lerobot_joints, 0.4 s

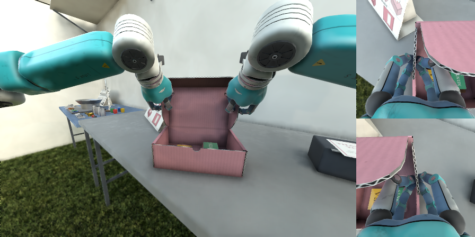R joints 68 33 -55 112 -157 97 30, 559 -91 169, 80 0 -59, -43 -70 -57, 3, tips 0 -6 120, 8 0 121, 0 10 120, -6 0 120. L joints 68 42 -56 117 -153 92 30, 559 132 171, 80 -1 -60, 42 -71 57, 3, tips 0 6 122, 9 0 122, 0 -10 122, -6 0 120. Torso joints 366. Base. Head 10 14. Camera 170 17 226, 95 17 -25, 18 -98 0
{"right_j1.pos": 68.1, "right_j2.pos": 32.6, "right_j3.pos": -54.5, "right_j4.pos": 112.0, "right_j5.pos": -157.5, "right_j6.pos": 96.8, "right_j7.pos": 29.7, "right_grip.pos": 2, "right_thumb_x.pos": 0.0, "right_thumb_y.pos": -6.1, "right_thumb_z.pos": 119.7, "right_index_x.pos": 7.8, "right_index_y.pos": 0.0, "right_index_z.pos": 121.1, "right_middle_x.pos": 0.0, "right_middle_y.pos": 10.2, "right_middle_z.pos": 120.4, "right_ring_x.pos": -6.4, "right_ring_y.pos": 0.0, "right_ring_z.pos": 119.9, "left_j1.pos": 68.0, "left_j2.pos": 41.9, "left_j3.pos": -55.6, "left_j4.pos": 116.5, "left_j5.pos": -152.7, "left_j6.pos": 92.1, "left_j7.pos": 30.4, "left_grip.pos": 2, "left_thumb_x.pos": 0.0, "left_thumb_y.pos": 6.4, "left_thumb_z.pos": 122.1, "left_index_x.pos": 8.6, "left_index_y.pos": 0.0, "left_index_z.pos": 122.1, "left_middle_x.pos": 0.0, "left_middle_y.pos": -10.1, "left_middle_z.pos": 121.7, "left_ring_x.pos": -6.3, "left_ring_y.pos": 0.0, "left_ring_z.pos": 120.0, "t1.pos": 365.5, "forward.pos": 0.0, "left.pos": 0.0, "turn_left.pos": 0.0, "pan.pos": 10.2, "tilt.pos": 14.4}

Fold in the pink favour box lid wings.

{"right_j1.pos": 68.9, "right_j2.pos": 36.3, "right_j3.pos": -55.8, "right_j4.pos": 113.4, "right_j5.pos": -154.1, "right_j6.pos": 91.7, "right_j7.pos": 27.7, "right_grip.pos": 0, "right_thumb_x.pos": 0.0, "right_thumb_y.pos": -3.2, "right_thumb_z.pos": 117.3, "right_index_x.pos": 1.9, "right_index_y.pos": 0.0, "right_index_z.pos": 117.2, "right_middle_x.pos": 0.0, "right_middle_y.pos": 4.7, "right_middle_z.pos": 116.9, "right_ring_x.pos": -0.4, "right_ring_y.pos": 0.0, "right_ring_z.pos": 115.9, "left_j1.pos": 67.2, "left_j2.pos": 44.7, "left_j3.pos": -54.8, "left_j4.pos": 117.3, "left_j5.pos": -150.0, "left_j6.pos": 87.2, "left_j7.pos": 26.4, "left_grip.pos": 0, "left_thumb_x.pos": 0.0, "left_thumb_y.pos": 5.0, "left_thumb_z.pos": 121.1, "left_index_x.pos": 6.1, "left_index_y.pos": 0.5, "left_index_z.pos": 120.6, "left_middle_x.pos": 0.0, "left_middle_y.pos": -8.1, "left_middle_z.pos": 120.7, "left_ring_x.pos": -4.4, "left_ring_y.pos": 0.0, "left_ring_z.pos": 118.4, "t1.pos": 365.1, "forward.pos": 0.0, "left.pos": 0.0, "turn_left.pos": 0.0, "pan.pos": 10.2, "tilt.pos": 14.4}
